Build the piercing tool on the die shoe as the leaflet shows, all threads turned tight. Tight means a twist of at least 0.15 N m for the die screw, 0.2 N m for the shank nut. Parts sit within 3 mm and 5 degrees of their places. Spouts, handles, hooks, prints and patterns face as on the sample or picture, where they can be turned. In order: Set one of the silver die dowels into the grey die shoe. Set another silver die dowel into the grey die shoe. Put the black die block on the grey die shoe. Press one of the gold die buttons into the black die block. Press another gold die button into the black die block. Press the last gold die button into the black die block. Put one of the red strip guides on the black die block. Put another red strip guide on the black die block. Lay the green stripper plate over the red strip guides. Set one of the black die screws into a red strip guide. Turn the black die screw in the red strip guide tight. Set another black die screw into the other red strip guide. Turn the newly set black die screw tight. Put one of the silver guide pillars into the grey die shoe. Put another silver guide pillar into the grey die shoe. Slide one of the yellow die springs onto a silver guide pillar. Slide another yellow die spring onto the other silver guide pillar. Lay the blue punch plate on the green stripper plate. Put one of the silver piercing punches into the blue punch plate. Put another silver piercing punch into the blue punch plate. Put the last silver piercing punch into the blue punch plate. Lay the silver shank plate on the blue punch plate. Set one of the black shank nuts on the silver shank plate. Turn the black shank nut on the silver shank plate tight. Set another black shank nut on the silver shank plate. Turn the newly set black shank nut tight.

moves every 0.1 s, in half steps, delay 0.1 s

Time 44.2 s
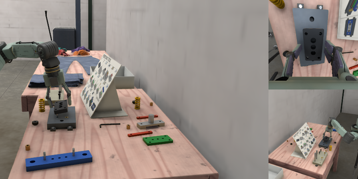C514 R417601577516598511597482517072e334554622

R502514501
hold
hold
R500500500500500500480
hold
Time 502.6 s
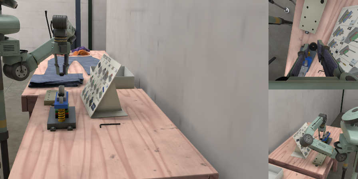C514 R407575627500600501587499549025e396539715

R513500392497518500500e573510397
R522504393497514500500e560506398
R529504393498508499500
R530506406
R531512426498502499500e531518429
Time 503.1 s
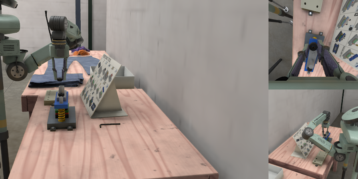C514 R412576599499600501593500538025e412538688

R526516450e532534449
R518516471498502499500e521528471
R508512486
R502506497
hold
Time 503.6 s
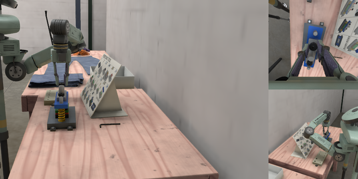C514 R416579589500600500593500536025e418543676

R502502501
hold
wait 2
R500502500
R500506500
R500508500
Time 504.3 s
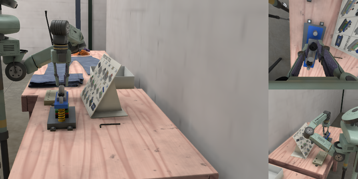C514 R417580589500600500593500536025e418543676

R500510500
R500510500
R500510500
R500510500
R500510500
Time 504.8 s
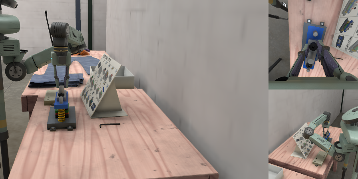C514 R417582589500600500593500536025e418544676

R500510500
R500500500
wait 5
R500500500500502500500
R500500500500512500500
R500500500500530500500
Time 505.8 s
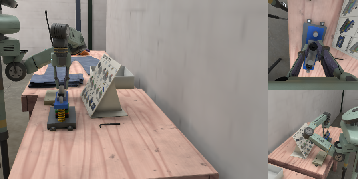C514 R416583589500600500593500536025e418545676

R500500500500560500500
R500500500500588500500e515534489
R500500500500604500500e505512496
R500500500500604500500e503506500
R500500500500606500500e498494503
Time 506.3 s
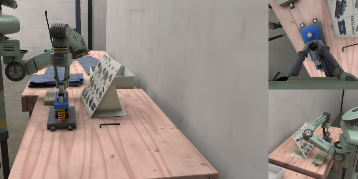C514 R417583589500600500599500488025e421550675

R500500500500608500500e503506500
R500500500500608500500e499498502
R500500500500606500500e503506500
R500500500500604500500e498496503
R500500500500606500500e501504498
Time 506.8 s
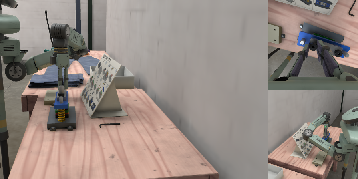C514 R417583589500600500540500408025e421551675

R500500500500608500500e498496503
R500500500500606500500e501502498
R500500500500604500500e499496502
R500500500502604501500e503508495
R500500500500608500500e501504498
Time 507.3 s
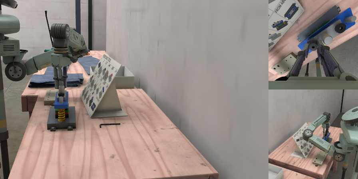C514 R417583589500600500449500414025e421551675

R500500500500604500500e501504498
R500500500500590500500
R500500500500572500500e509520491
R500500500500544500500
hold
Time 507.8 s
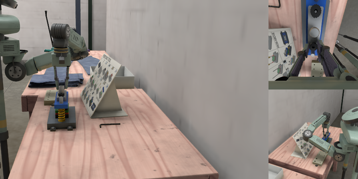C514 R417583589500600500402500480025e422554674

hold
hold
R500500500500496500510
R499500502500488500506
R500500503500468500500
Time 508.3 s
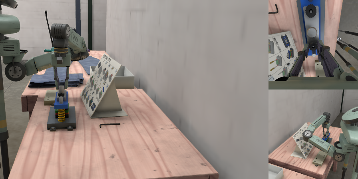C514 R417583589500600500401500486026e422554674

R499500504500444500500e490478510
R498500503500416500500e484464516
R496500502500400500500e480456515
R497500500500390500500e478454514
R498500499500388500500
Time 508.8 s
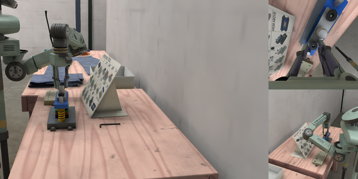C514 R416584590500600500429500429031e420548677

R501500498500386500500e490480503
R502500497500390500500e501500498
R504500498499388502500e500500500
R503500500500386500500e499498502
R503500502500386500500e495494504
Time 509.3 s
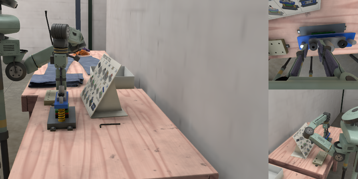C514 R417584589500600500522500403031e417543678

R503500502500388500500e500502503
R502500504500386500500e499500504
R499500504500388500500e500502503
R499500502500386500500e501504498
R498500499500388500500e500500497
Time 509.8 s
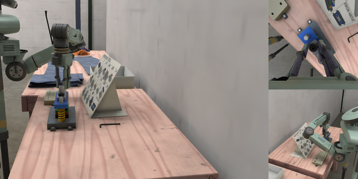C514 R417584590500600500594500467031e417542678

R498500496500390500500e502502494
R498500496500390500500e501498496
R498500496500402500500e505506493
R500500497500422500491
R501504498500454500500
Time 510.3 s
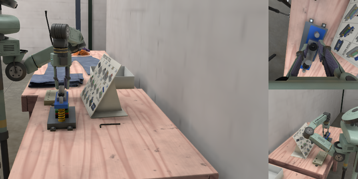C514 R416584589500600500583500555031e417543677

R500508500
R500508500500510500500
R502508501500530500500
R502508501502562501495
R502508501502592501500
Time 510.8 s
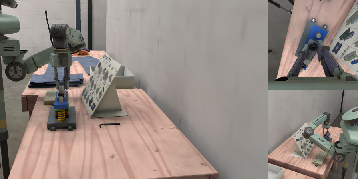C514 R416584589501600500583500555025e417543677

R502508501500608500500e521546491
R500508500500610500500e511524495
R500508500500610500500e506512499
R502508501500608500500e502504501
R502508501500610500500e502506501
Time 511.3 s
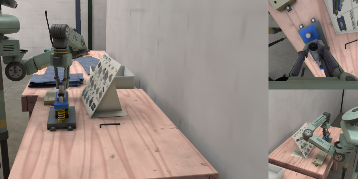C514 R416584589500600500594500467025e421551675

R502508501500610500500e499500502
R502508501500608500500e501504498
R500508500500610500500e500502500
R500508500500610500500e503506500
R500508500500608500500e501502498
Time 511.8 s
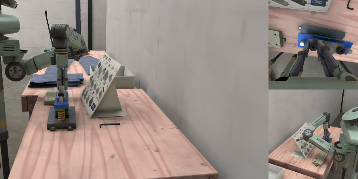C514 R417584589500600499528499404025e421551675

R500508500500610500500e502504501
R500508500500608500500e500502500
R500508500500608500500e503506500
R500508500500610500500e500502500
R500508500500610500500e501504498
